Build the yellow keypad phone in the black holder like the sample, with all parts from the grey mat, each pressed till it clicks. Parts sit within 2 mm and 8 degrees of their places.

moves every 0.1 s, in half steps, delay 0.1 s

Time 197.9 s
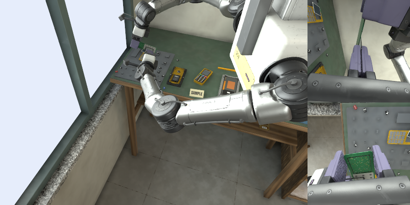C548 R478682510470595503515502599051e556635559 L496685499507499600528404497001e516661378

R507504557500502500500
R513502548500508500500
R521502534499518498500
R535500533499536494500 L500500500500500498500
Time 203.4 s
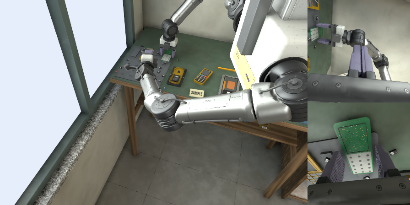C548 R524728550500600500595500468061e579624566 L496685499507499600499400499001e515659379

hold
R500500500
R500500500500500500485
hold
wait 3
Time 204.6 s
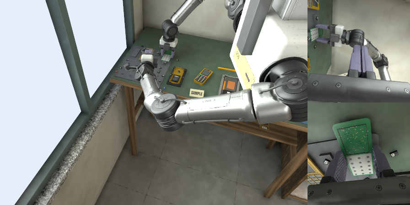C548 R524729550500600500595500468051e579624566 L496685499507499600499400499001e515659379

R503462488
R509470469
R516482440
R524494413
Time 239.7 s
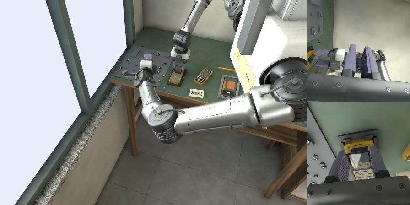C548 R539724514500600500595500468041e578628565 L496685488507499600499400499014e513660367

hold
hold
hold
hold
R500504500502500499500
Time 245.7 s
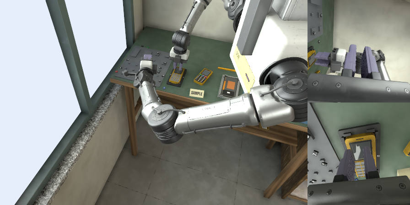C548 R536722513500600500595500469023e578628565 L496685488507499600499400499014e513660367

R442498583500492500500
R438498590500490500500
R438500592500490500500
R436500592500490500500
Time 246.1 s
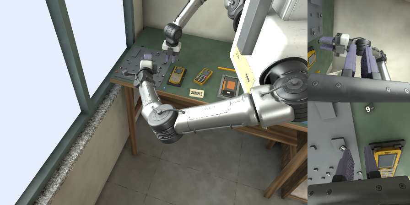C548 R525721530500600500597500474023e578624566 L496685488507499600499400499014e513660367

R436500592502490500500
R433500593502490500500
R436500592500490500500
R436500592500492500500
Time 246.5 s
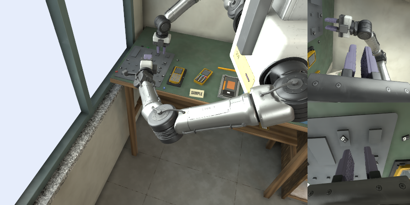C548 R512721549500600500598500481023e576627565 L496685488507499600499400499014e513660367

R436500590501492502500
R438504588502490500500e457534484
R450514575502492500500
R460522556502494500500
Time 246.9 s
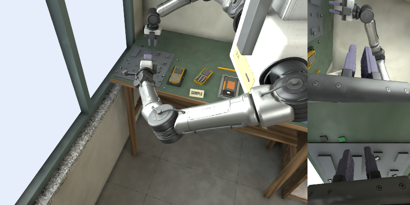C548 R499721569500600499599500487023e569634563 L496685488507499600499400499014e513660367

R478526532
R489524514502498500500
hold
R500506500
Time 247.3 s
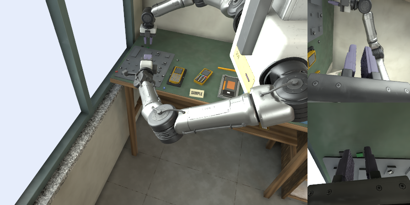C548 R493725577500600500599500490023e563640560 L496685488507499600499400499014e513660367

hold
hold
R502510500500506500500
R504520501500512500500
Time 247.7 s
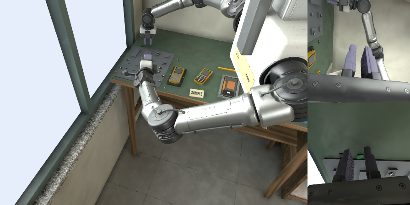C548 R493726577500600500600500490023e563640559 L496685488507499600499400499014e513660367

R502524499500510500500
R500520498
R500514500
R500508500
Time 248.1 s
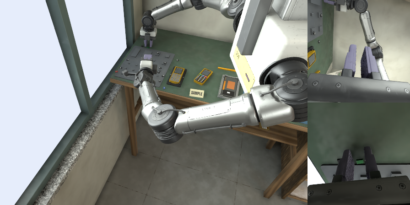C548 R494730577500600500599500484023e562642558 L496685488507499600499400499014e513660367

hold
hold
R500500500500500500487
hold
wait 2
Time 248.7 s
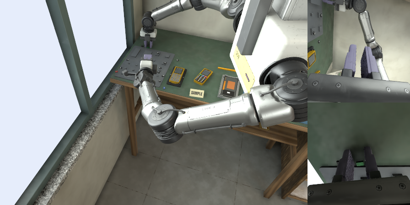C548 R494731577500600500599500484023e562643558 L496685488507499600499400499014e513660367

hold
hold
hold
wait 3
R500482500
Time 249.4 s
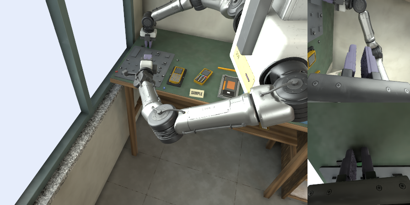C548 R494731577500600500599500484014e562643558 L496685488507499600499400499014e513660367

R500460498
R500430490
R502408476
R503402451498498500500
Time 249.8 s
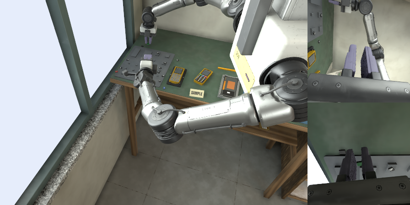C548 R494721575500600501599500484014e564638560 L496685488507499600499400499014e513660367

R504408429
R504416411498496500500
R506424403
R507432401499496498500
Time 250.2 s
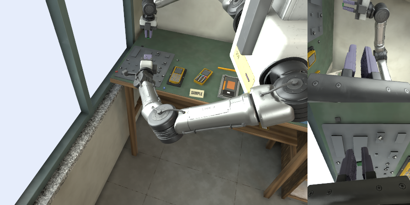C548 R495702560499600500599501486014e571628564 L496685488507499600499400499014e513660367

R507440401499496498500
R505448400500496500500 L499500504
R505456399500496500500 L500500510
R507464399 L501500521
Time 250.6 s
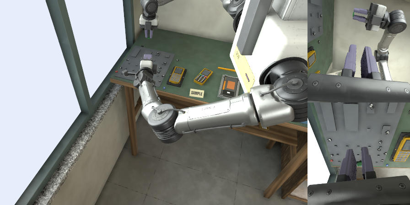C548 R496690540499600501599501489014e572625565 L495685488507499600499400499014e513660367

R507470401498496500500 L502500527
R506480403 L503500531
R503488406498496500500e458522484 L503500533498500500500
R503496418 L503498533
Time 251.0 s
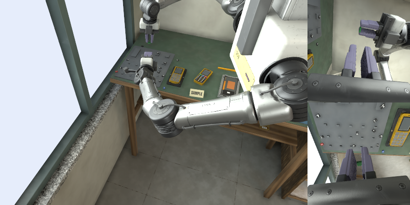C548 R497684519500600500600500491014e566628563 L496685494507499600499400499014e514660372

R504504439500498500500 L499498531
R504510464 L501500523
R502510484 L501500515
L501500506
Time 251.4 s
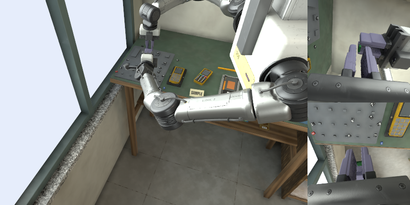C548 R497685508500600500600500492014e560632560 L496685500508500600499400500014e515659379

hold
R500500500
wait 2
L500500502
L501500506
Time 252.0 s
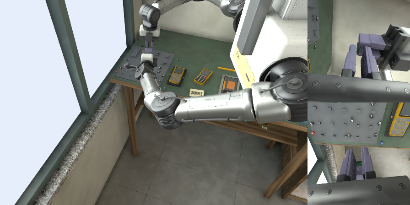C548 R497686508500600500600500492014e560633560 L496685500507500600499400500014e515659380

L501500513
L503500515
L501502513
L500502508
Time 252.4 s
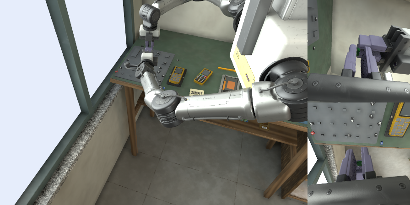C548 R497686508500600500600500492014e560633560 L497685502507500600499400500014e516658382

hold
hold
L498500500500500502486
hold
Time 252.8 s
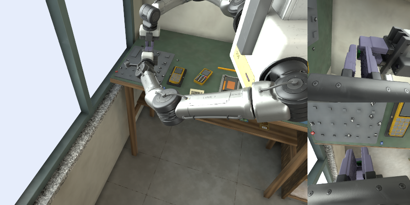C548 R497686508500600500600500492014e560633560 L497685503507500600499400500014e516658384

L500500500
hold
hold
hold
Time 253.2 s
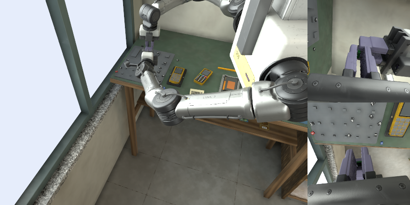C548 R497686508500600500600500492014e560633560 L497685503507500600500400500007e516658384

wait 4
R500500500500500500515
R500500500500500500509
hold
hold
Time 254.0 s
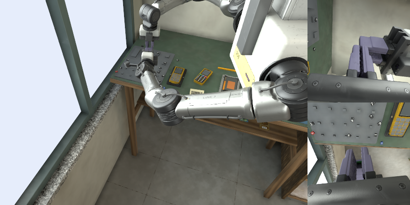C548 R497686508500600500600500492015e560633560 L497685503507500600500400500003e516658384

hold
hold
hold
hold
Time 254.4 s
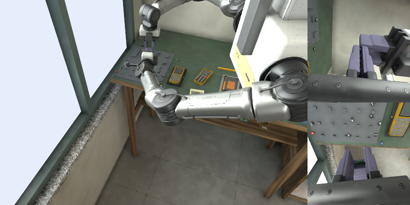C548 R497686508500600500600500492023e560633560 L496685503507500600500400500003e516658384

R500494502
R500486502
R500478502 L500500500500500510500
R501476502 L500500500502500527500
R501482502 L500500500504500554500
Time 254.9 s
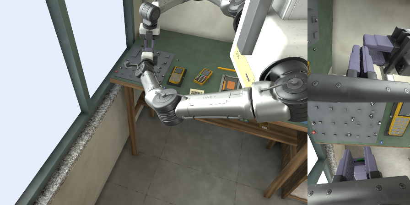C548 R497683508500600500600500492023e560632560 L496685503507500600503400500003e516658383

L500500500506500581500
R500498500 L500500500506500600500
L500500500506500608500
L500500500507500610500
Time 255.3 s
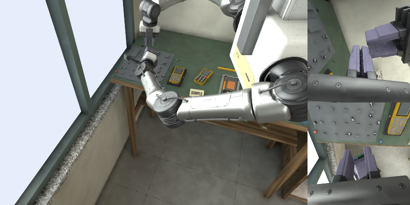C548 R497681508500600500600500492023e560631561 L496685503508500600553415496003e518662383

L500500500507500610500
L500500500507500610500
L500500500507500610500
L500500500507500610500
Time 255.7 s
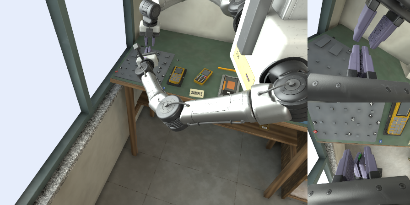C548 R497681509500600500600500492023e560631561 L497685503508500600598480492003e521666383

L500500500507500610500
L500500500505500610500
L500500500507500610500
L500500500508500609500
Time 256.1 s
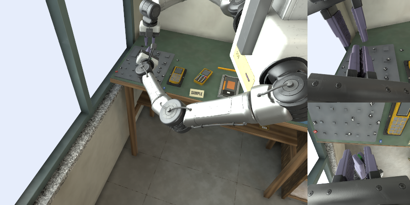C548 R497681509500600500600500492023e560631561 L496685503508500600582557493003e524670383

L502500500508500607500
L502500500507500594500
L500500500506500573500
L498500500504498546500e513512505
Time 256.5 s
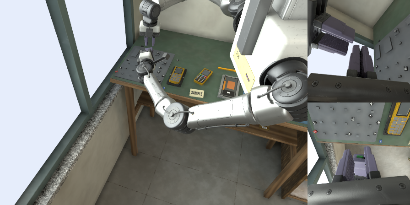C548 R497681508500600500600500492023e560631561 L497685503508500600521598498003e528675384

L498500500501498521500
L500500500
hold
L500500500
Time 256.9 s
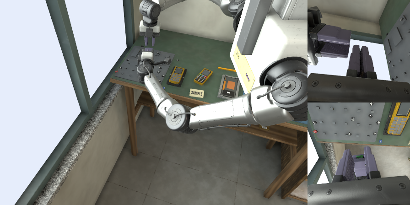C548 R497681509500600500600500492023e560631561 L496685503508500600500600500003e530676385

R498504500
R499514498500502500500
R499520498
R499520498500502500500
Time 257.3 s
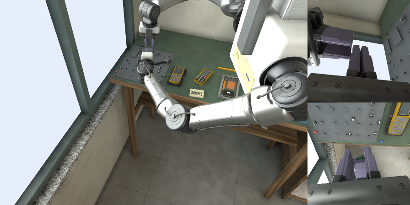C548 R497683508500600500600500492023e560631560 L496685503507500600500600500003e530676385

R500514498
R500510498
hold
hold
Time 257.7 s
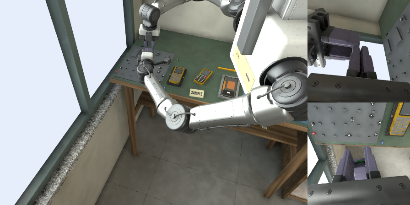C548 R497685508500600500600500491023e560633560 L496685503508500600500600500003e530676384

R500502500500500500487
hold
R500500500
hold
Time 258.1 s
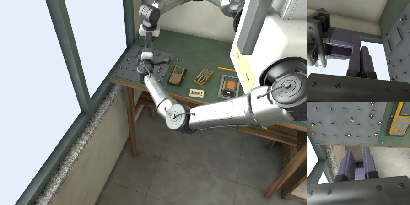C548 R497686508500600500600500491015e559633560 L496685503507500600500600500003e530676385

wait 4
L500500500500500500514
L500500500500500500511
hold
hold
hold
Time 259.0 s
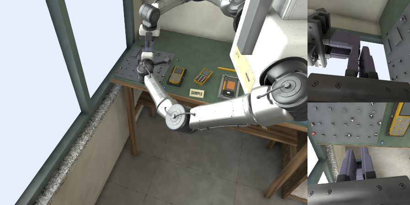C548 R497685508500600500600500491014e559633560 L496685503507500600500600500011e530676384

hold
L500500492
L500500475
R506506499 L497500458
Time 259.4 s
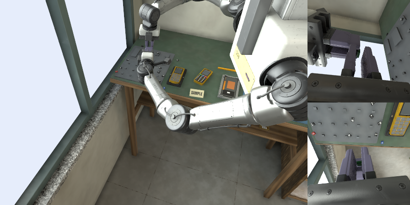C548 R497685508500600500600500491014e559633560 L496685502507500600500600500014e529676384

R516516500500502500500 L497500452
R537534500500508500500 L497500458
R559554503500512500500 L500500473
R575572503500514500500 L501500486
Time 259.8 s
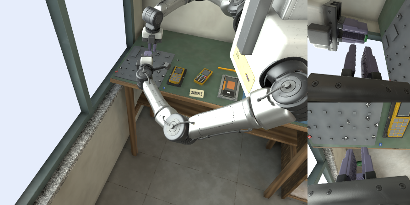C548 R502690508500600500599500487014e562632561 L496685493507500600500600500014e528678374

R583584505500516500500
R587588504500516500500
R588588502500516500500
R580584502500516500500
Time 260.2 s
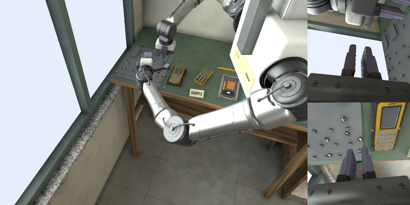C548 R519708508500600500597501476014e570631563 L496685492507500600500600500014e527678372

R567578501499514498500
R547562503 L498500500
R526542502500504500500
R510524500
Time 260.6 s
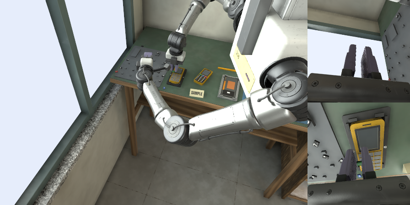C548 R532723509500600500595500469014e574633564 L496685492507500600500600500014e528678372

hold
hold
hold
hold
R500504500
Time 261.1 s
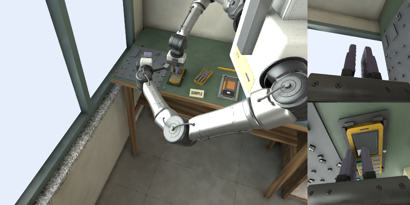C548 R532725509500600500595500468014e574635564 L496685492507500600500600500014e528678373

R500506500500502500500
R500506500
R500504500
hold
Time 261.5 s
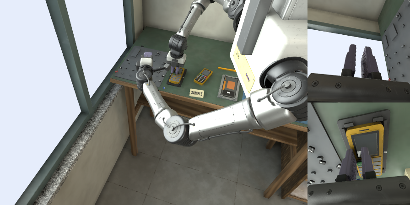C548 R532726509500600500595500467014e574635563 L496685492507500600500600500014e528678373

R500502500500500500514
R500500500500500500503
hold
hold
hold
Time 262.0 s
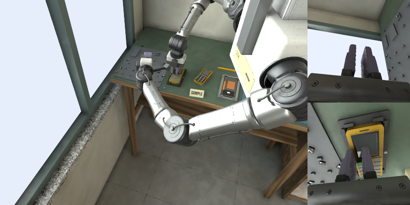C548 R532726509500600500595500467020e574635563 L496685492507500600500600500014e528678373

hold
hold
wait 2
R500494500
R501486496
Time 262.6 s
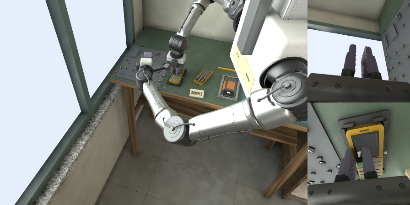C548 R532726509500600500595500467017e574635563 L496685492507500600500600500014e528678373

R505488479
R509496463
R508506467
R503510486
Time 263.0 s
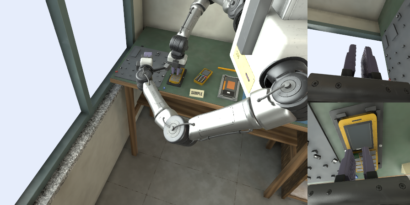C548 R533724504500600500595500467017e573637563 L496685492507500600500600500014e528678373

R500514500
R500514502
R500512500
hold
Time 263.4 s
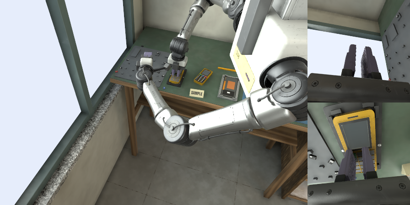C548 R534726503500600500595500467016e573639562 L496685492507500600500600500014e528678373

hold
R500492500
R500476502500500498507
R491472510
R483480527500500500500
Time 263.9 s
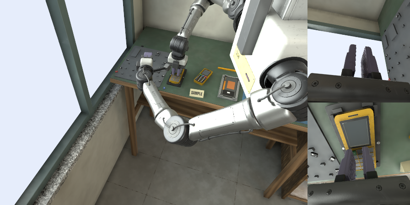C548 R533723503500600500595500467017e573638563 L496685492507500600500600500014e528678373

R468492548
R455496570500498500500
R443498585500496500500
R439498593
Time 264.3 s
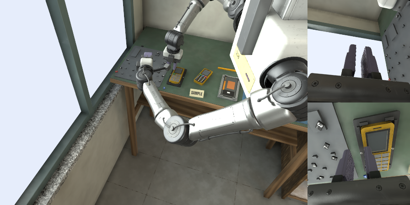C548 R526721514500600500595500468023e574632564 L496685492507500600500600500014e527678373

R439500595500498500500
R439500595500496500500
R439500597
R437498594501498502500
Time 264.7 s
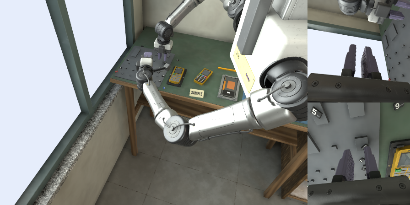C548 R514721535501600500596499471023e575629565 L496685492507500600500600500014e528678373

R439500595501498502500
R439500595500496500500
R439500595
R438500592502496500500e462524485
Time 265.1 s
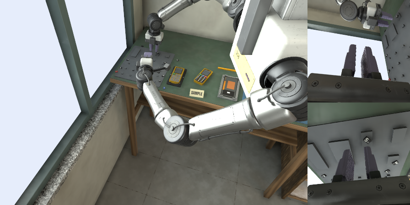C548 R501721555500600499596499473023e571632564 L496685492507500600500600500014e528678373

R439500593
R440502591502498500500
R451514577500498500500
R462524557
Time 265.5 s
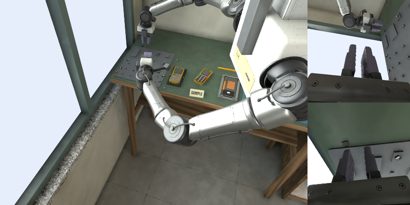C548 R489721574500600500597500474023e562638560 L496685492507500600500600500014e528678373

R476526531502498500500
R491524514
hold
R500506502
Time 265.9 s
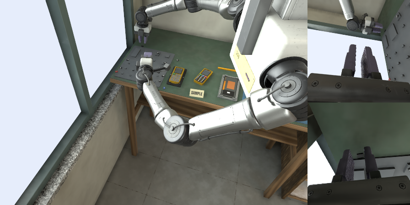C548 R485726580500600500597500475023e555645555 L496685492507500600500600500014e528678373

hold
hold
hold
hold
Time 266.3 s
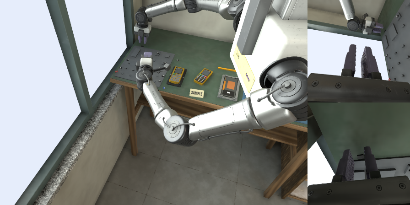C548 R485726580500600500597500475023e554645554 L496685492507500600500600500014e528678373

R500510498500498500500
R501520496500496500500
R501524496
R500520498
R500514500
